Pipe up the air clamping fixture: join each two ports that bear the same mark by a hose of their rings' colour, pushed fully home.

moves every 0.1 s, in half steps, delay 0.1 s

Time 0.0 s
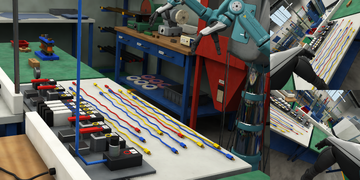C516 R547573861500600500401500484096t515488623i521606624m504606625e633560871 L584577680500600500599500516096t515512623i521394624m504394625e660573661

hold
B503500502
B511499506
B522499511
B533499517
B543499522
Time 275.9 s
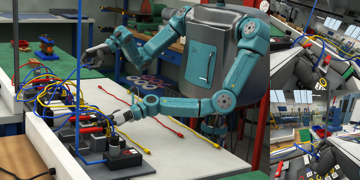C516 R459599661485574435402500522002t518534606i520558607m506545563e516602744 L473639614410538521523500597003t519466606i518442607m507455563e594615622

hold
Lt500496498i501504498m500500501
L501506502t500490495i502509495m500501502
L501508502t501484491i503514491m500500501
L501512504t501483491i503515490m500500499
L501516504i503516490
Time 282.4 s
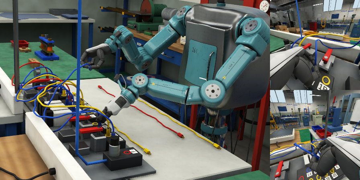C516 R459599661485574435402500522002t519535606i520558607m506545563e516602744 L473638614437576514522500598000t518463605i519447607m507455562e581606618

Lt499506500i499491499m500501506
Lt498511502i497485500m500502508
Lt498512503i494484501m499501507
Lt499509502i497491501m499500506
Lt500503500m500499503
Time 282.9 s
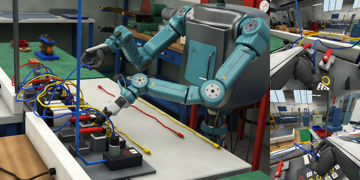C516 R459599661485574435402500522002t519535606i520558607m506545563e516602744 L473638614437576514522500598014t517473607i517432607m506457572e581606618

Li500501500
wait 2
L506494500
L517486496
L527476492
Rt500510495i500491495 L532468489
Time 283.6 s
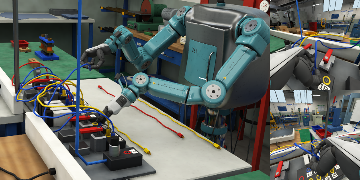C516 R459599661485574435402500522002t519535606i520558607m506545563e516602744 L474637614437576514522500598016t517475606i517432607m506456574e582606617

L536458488
L541448486e525500465
L543436484
R500500498500502500500 L545428485
R501502496 L556430483499504498500
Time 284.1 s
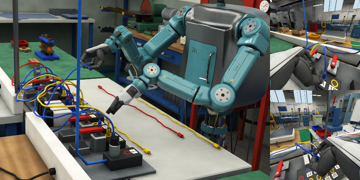C516 R459599661485574435402500522002t518535606i518558607m506545563e516602744 L484625610437576514522500598016t517475606i517432607m506456574e589607610

R501504494498504500500 L571442481498510493500
R501504494498504500500 L586460476499516489500e558488442
R501504494500504500500 L593476474497522487500
R501504494500504500500 L600492472496526484500
R504504493498504500500 L602502472494528482500
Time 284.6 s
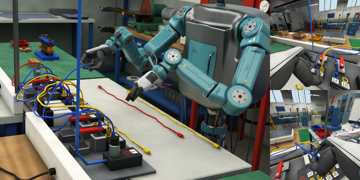C516 R459600660483574435403500525002t518535606i518558607m506545563e517603743 L504611605443580519532500595016t517475606i517432607m506456574e602605597

R503504495498504501500 L602506472492530482500
R501504494500504502500 L602508472492530483500
R501504494500504500500 L600512470492530483500
R502504492498506500500 L600512470490530483500e615420453
R502504492498506500500 L598514471489528485500e614398457
